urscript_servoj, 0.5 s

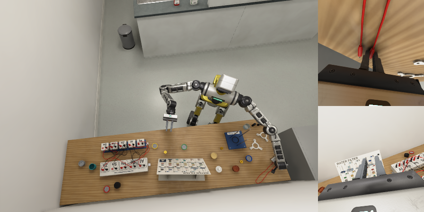R joints 65 64 -34 113 56 -53 30, 563 -282 1197, 95 26 -18, 27 -96 0, 23. L joints 73 62 -95 31 82 -86 -56, 346 681 795, -37 20 -91, -46 -89 0, 11. Torso joints 359. Base. Camera 913 -139 2467, -36 -21 -91, -40 91 -5
servoj([1.1329, 1.1236, -0.5850, 1.9715, 0.9845, -0.9204, 0.5162]) # right
rq_move(202) # right
servoj([1.2751, 1.0815, -1.6600, 0.5452, 1.4292, -1.5026, -0.9783]) # left
rq_move(230) # left
set_torso([0.359])
set_base([0.000, 0.000, 0.0000])

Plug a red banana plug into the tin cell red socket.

rq_move(59) # right
servoj([1.4294, 1.1715, -1.6293, 0.6819, 1.3484, -1.6378, -0.9214]) # left
rq_move(254) # left
set_base([0.000, 0.000, -0.0002])
